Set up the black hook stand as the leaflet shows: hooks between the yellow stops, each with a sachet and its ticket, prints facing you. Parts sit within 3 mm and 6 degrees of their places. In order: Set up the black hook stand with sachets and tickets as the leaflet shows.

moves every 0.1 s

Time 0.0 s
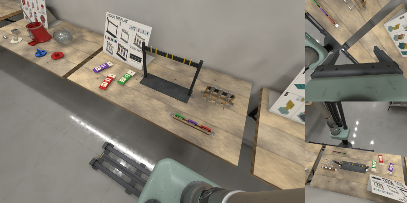C557 R623587301498599515591496542110e550516242

hold
R497502507500499499500
R492506518500496498500
R486510529499489496500
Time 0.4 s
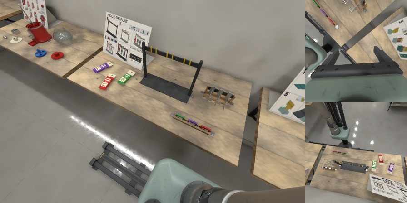C557 R621589306499599515588494547110e550516243

R484513535499482493491
R483515536500475491500
R483516534500471490486
R484516532499470489500
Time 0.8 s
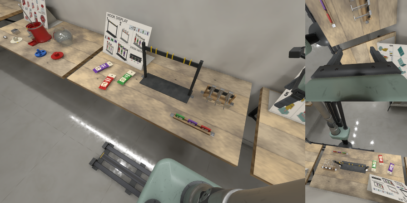C557 R613596322508599515561483577087e551517246

R484517532499469489485
R484518531500469489500
R484519531501469489484
R483521531500469489500
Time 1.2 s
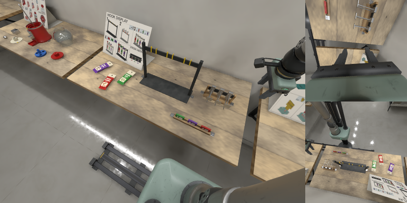C557 R606604336516597520514477596056e552517250

R483522532500470488483
R482524533500470487500
R481526533500470487488
R481529533500470487500
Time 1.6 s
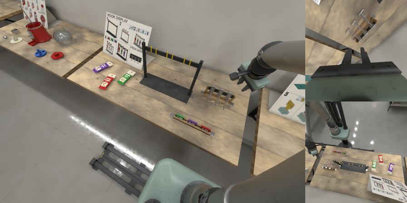C557 R599614349523593528470479593027e555519257

R480531533500470487500
R480534533500470486500
R481535532500470486500
R483536528500473488500
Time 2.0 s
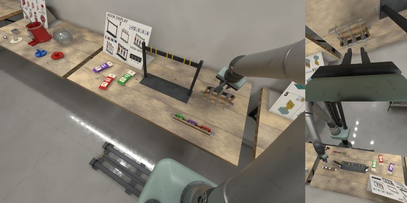C557 R589631365526588541424492565027e558523269

R486537525500478490500
R491533520500485493500
R495525513500493497500
R499514506500498499500
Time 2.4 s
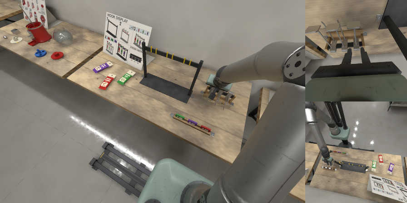C557 R585644373525586545413500549027e558529283

R500505502
hold
R501500499
hold
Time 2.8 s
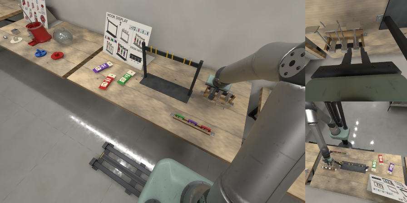C557 R585645373525586545413500549027e557530284

R501507502
R503517506
R503522508
R503521506
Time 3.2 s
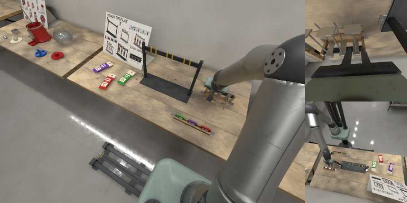C557 R586652375525586545413500549027e556534290

R502514504
R502506502
hold
R500499500500500500473
